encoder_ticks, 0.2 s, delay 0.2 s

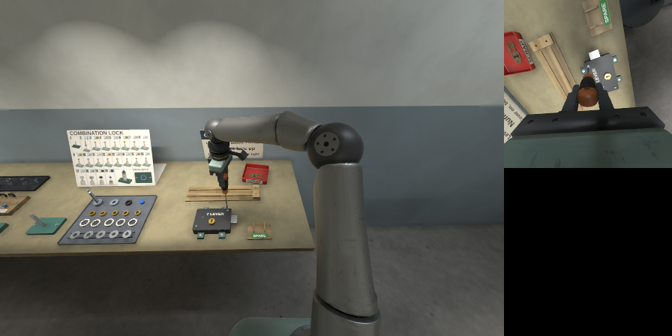R joints 7 44 57 85 -38 71 -22, 543 268 230, 0 0 -100, -97 23 0, 31. Torso joints 529. Camera 17 151 749, 76 1 -65, 1 -100 0
2133,2546,2696,3020,1619,2860,1794,31,529

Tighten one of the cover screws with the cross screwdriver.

2113,2555,2680,3021,1606,2858,1806,22,529
